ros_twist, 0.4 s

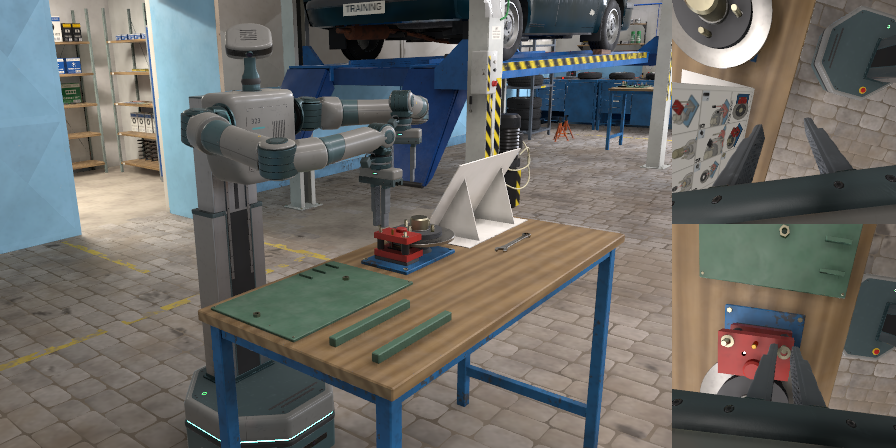R 579 22 118, 0 0 -100, -100 1 0, 20. L 443 317 190, 0 0 -100, -92 -40 0, 60. Base. Camera 1704 -1426 621, -65 72 -27, 75 66 -3

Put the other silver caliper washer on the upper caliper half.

right_twist: {linear: {x: 0.000, y: 0.000, z: -0.024}, angular: {x: 0.00, y: 0.00, z: 0.00}}
right_gripper: {position: 0.011}
left_twist: {linear: {x: 0.000, y: 0.000, z: 0.000}, angular: {x: 0.00, y: 0.00, z: 0.00}}
left_gripper: {position: 0.060}
cmd_vel: {linear: {x: 0.000, y: 0.000}, angular: {z: 0.000}}
